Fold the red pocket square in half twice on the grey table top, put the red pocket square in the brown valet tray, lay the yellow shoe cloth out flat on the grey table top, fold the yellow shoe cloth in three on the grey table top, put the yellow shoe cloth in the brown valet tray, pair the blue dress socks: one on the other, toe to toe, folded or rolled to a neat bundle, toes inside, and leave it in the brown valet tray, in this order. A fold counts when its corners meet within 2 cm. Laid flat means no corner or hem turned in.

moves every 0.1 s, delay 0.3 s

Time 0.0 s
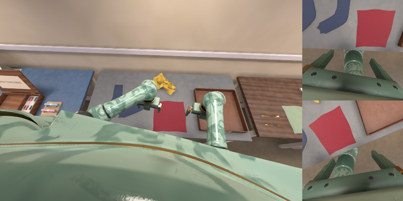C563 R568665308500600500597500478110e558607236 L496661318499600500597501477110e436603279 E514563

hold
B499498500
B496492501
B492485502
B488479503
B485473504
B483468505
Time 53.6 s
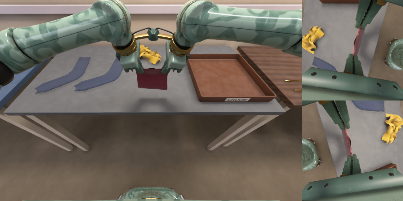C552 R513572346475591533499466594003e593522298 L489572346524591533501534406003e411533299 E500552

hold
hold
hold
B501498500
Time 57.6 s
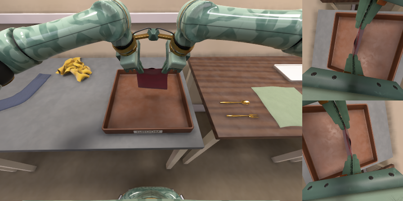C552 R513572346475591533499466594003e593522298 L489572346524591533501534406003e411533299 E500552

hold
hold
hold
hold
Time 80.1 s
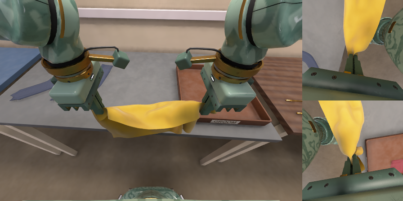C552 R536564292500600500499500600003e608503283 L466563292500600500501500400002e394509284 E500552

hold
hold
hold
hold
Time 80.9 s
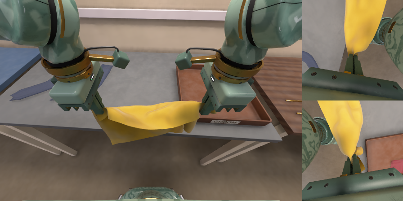C552 R536564292500600500499500600003e608503283 L466563292500600500501500400002e394509285 E500552

R482507509500501500500 L483507512500501500500
R465515519500502500500 L465515525500503500500
R455518524500503500500 L456520532500503500500
R456518525500503501500 L457519532501502500500
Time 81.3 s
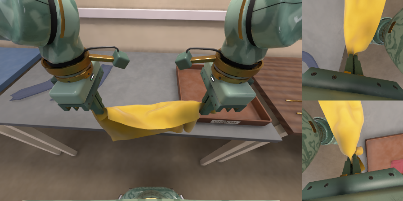C552 R535564292500600500500500600003e607503283 L465563292500600500500500400002e394509285 E500552

R462518525501503501500 L462518532501502500500
R467520528501503501500 L468519535501503501500
R478522536 L480522541501502501500
R492523543 L493523545
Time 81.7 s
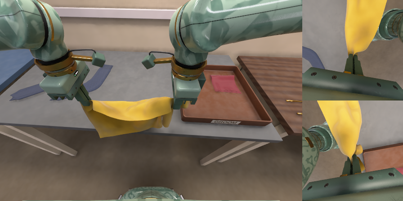C552 R517572302500600499504501600003e591505294 L448571305501600500496500400002e383520277 E500552

R501523546 L502523546
R504524546 L505523546
R504525546 L505524546
R503526545 L504525546
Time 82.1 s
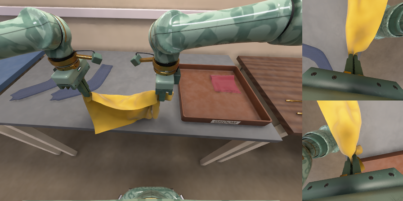C552 R510581318500600499506501600003e580513301 L440581323500600499494499400002e382528278 E500552

R503528544 L505527544
R503530542 L505529543
R504531541 L505530542
R504532541 L505531542
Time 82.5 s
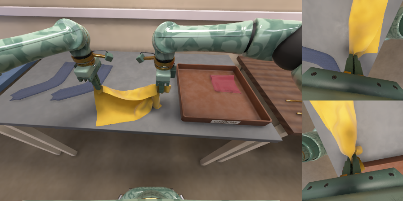C552 R511592338500600499506501600003e575524304 L441592342500600499494499400002e392535288 E500552

R503532541 L505530541
R502530538 L504528539
R502519524 L503518525
R502507509 L503506509
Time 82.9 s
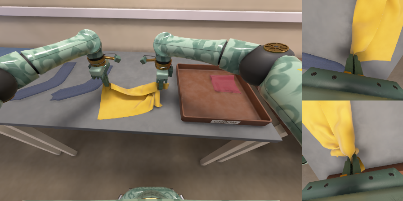C552 R512606355500600499506501600003e565537306 L442606360500600498494498400002e406543296 E500552

R501499501501500500500
hold
hold
hold
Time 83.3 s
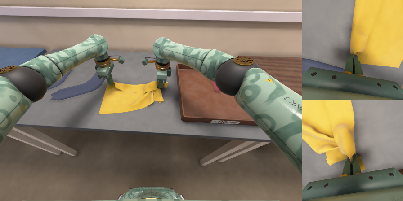C552 R513613364500600500506500600003e553544305 L443612368500600499494499400002e419548301 E500552

hold
R500499499500500500522 L500499499501500500523
hold
hold
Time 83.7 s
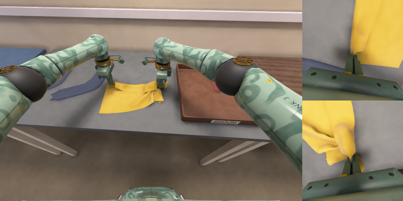C552 R513613364500600500506500600003e553544305 L443612368500600500494500400002e419548301 E500552

hold
R500499500500500500525 L501499500500500500525
hold
hold
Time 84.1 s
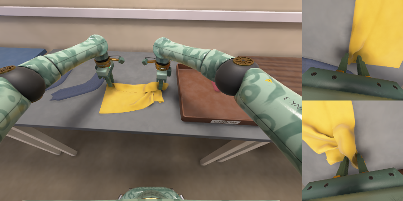C552 R513613364500600500506500600025e553544305 L443612368500600501494501400025e418548300 E500552

hold
R501490497 L499490497
R501471494 L499471492
R502463490501500500494 L497463481500499500500
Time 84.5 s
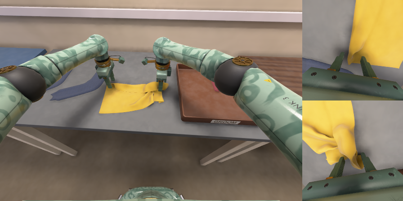C552 R513612364500600500506500600050e553544305 L443612368500600500494500400050e419548300 E500552

R504475484e525480502 L494475465499498500500
R506491480499499500495 L492492453499497500500
R507500479 L491501449499497500500e455495475
R507502478499499500495 L491504447499497499500
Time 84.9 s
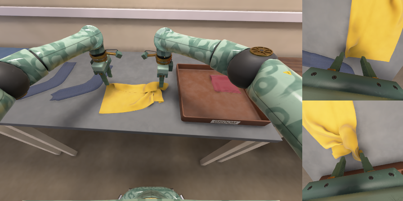C552 R513602361500600501506499600044e559539306 L442601363500600501495501400050e412544299 E500552

R507503478500499500500 L492504447498496499500
R506502482500499500500 L493503456498497500500
L496502477
R501500497 L499501493
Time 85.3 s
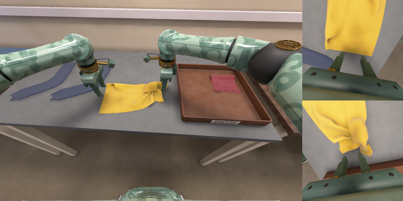C552 R516602352500600500504500600034e570535305 L439601342500600502500502400050e393541288 E500552

hold
hold
hold
hold
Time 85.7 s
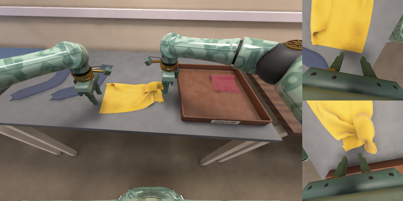C552 R517602348500600500504500600034e574535305 L438602333500600501502501400050e386541282 E500552

R499500501
hold
hold
hold
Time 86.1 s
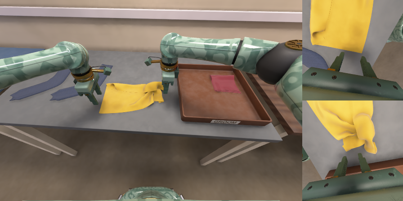C552 R517602349500600500504500600034e574535305 L438602333500600500502500400050e386541283 E500552

R490520500500497500500 L506520498500499500500
R482539500500495500500 L511539497500498500500
R484540500500496500500 L509541498
R492527500501498500490 L505530499500499500487
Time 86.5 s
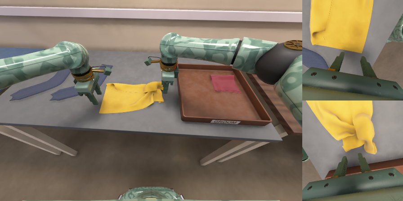C552 R517603349500600500503500600034e574535305 L438603333500600500502500400050e386541283 E500552

R497513499501499500500 L503515499
R500507498500500500490 L501505501501500499480
R500502500 L500503503
R500503500500500500493 L499503503500500500490
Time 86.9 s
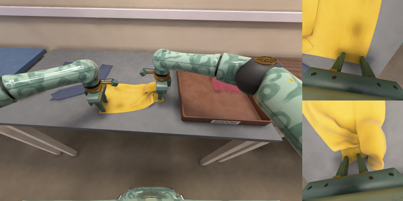C552 R511617349500600500498500600024e567544305 L441618333499600500504500400037e390549284 E500552

L499503503500500501490
R500502500500500500495 L500503503500500500492
L500503504500500500492
R500503500 L499503503500500500495
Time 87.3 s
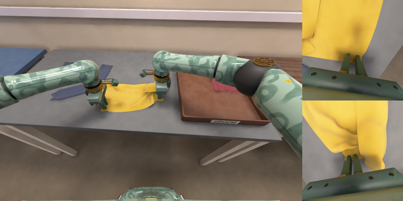C552 R511618349500600500499500600007e566545305 L441618334500600500504500400016e390550285 E500552

L499503502
R500502500
hold
hold
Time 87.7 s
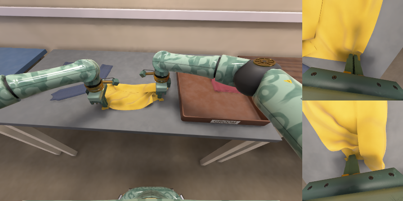C552 R511618349500600501499499600000e566545305 L441618335500600500504500400001e391550285 E500552

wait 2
R500498500499499500508
R499494500499500500532
R493491502500502500500
R488491503500503500500
R491498502500503500500
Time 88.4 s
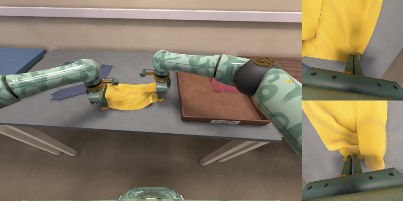C552 R511617349500600500498500600021e566545305 L441618335500600500504500400001e391550285 E500552

R497506501
R500511500
R500511500e497503500
R500507500
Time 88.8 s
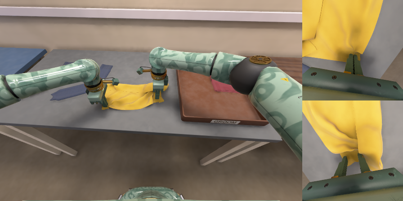C552 R508615350500600500502500600032e563544306 L441618335500600500504500400001e391550285 E500552

R500505500500499500491
hold
R500504500500500500500
hold
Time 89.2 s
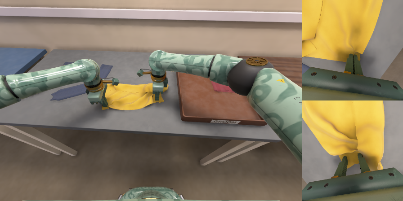C552 R508618350500600500502500600032e562545306 L441618335500600500504500400001e391550286 E500552

R500505500500500500492
hold
R500505499500500500493
hold
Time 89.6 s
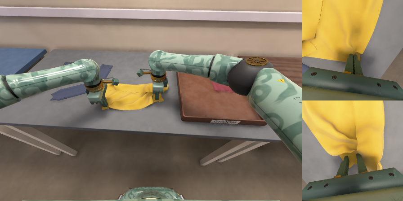C552 R508618350500600500501500600016e562545306 L441618335500600500504500400001e391550285 E500552

R500505500500500500495
hold
hold
hold
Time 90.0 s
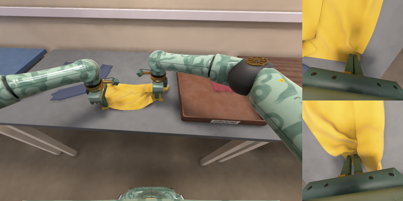C552 R508618350500600501501499600002e562545306 L441618335500600500504500400001e391550285 E500552

hold
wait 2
R502485497499501500500 L498483507500501500500
R503464494 L498463514500503500500
R504451492500502500500 L499450517500503500500
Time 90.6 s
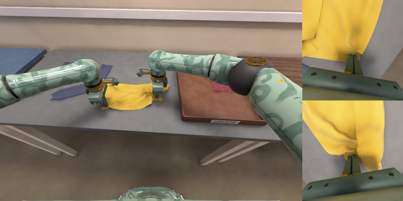C552 R508618350500600501501499600002e562545306 L441618335500600500504500400001e391550285 E500552

R504450490 L499450515500503500500
R503451492500501500500 L499451515500504500500
R503451494500502500500 L499452516500504501500
R504450496 L499452516
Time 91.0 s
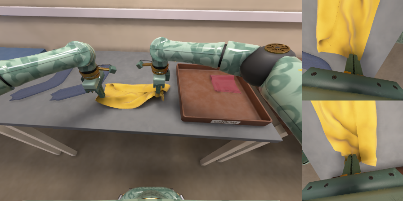C552 R509603347500600500504500600002e566537306 L441602340500600500500500400001e391544287 E500552

R506450499e503467495 L499452515500502500500
R506450503 L498452514
R506451507 L498451514
R506452510 L499451513
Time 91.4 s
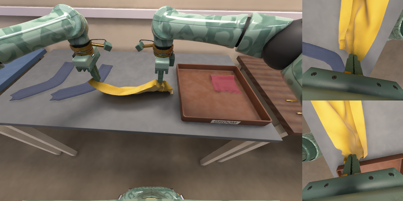C552 R510582345500600501506499600002e570525305 L440582347500600500495500400001e395533290 E500552

R506455511 L499455512
R504471506 L499472507
R501490501
R500499500 L500500500
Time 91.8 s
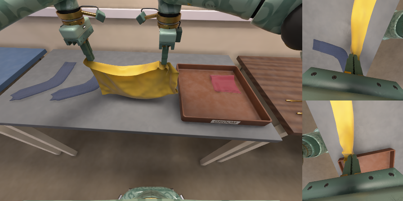C552 R513561349500600500506500600002e569513303 L439561353501600500494500400001e401522293 E500552

hold
hold
hold
hold
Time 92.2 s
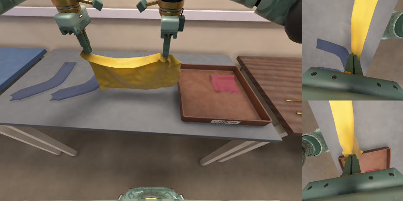C552 R513557350500600500506500600002e567509302 L439556355500600500494500400001e404518294 E500552

hold
R501500499
hold
hold
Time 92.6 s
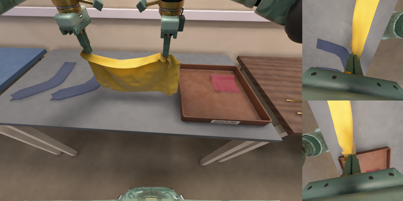C552 R513557350500600500506500600002e567509302 L439556355500600500494500400001e404518294 E500552

hold
hold
hold
hold
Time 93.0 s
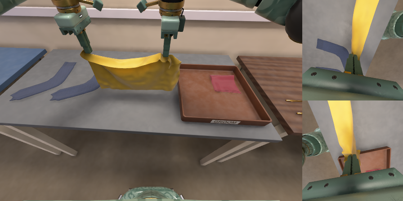C552 R514557350500600500506500600002e567509302 L439556355500600500494500400001e404518294 E500552

hold
hold
hold
hold
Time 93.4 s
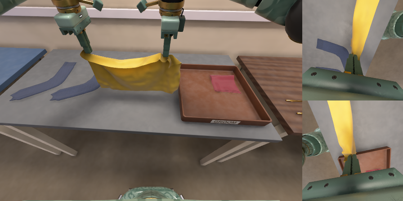C552 R514557350500600500506500600002e567509302 L439556355500600500494500400001e404518294 E500552

hold
hold
hold
hold
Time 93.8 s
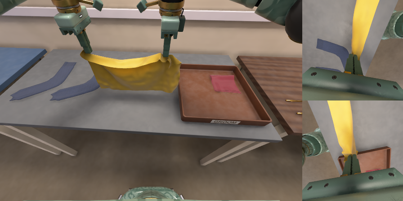C552 R514557350500600500506500600002e567509302 L439556355500600500494500400001e404518294 E500552

hold
hold
hold
hold
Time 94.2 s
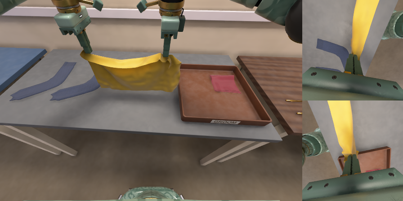C552 R514557350500600500506500600002e567509302 L439556355500600500494500400001e404518294 E500552

hold
hold
hold
hold
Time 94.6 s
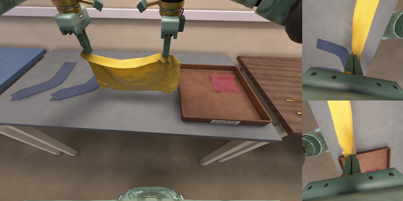C552 R514557350500600500506500600002e567509302 L439556355500600500494500400001e404518294 E500552

hold
hold
hold
hold
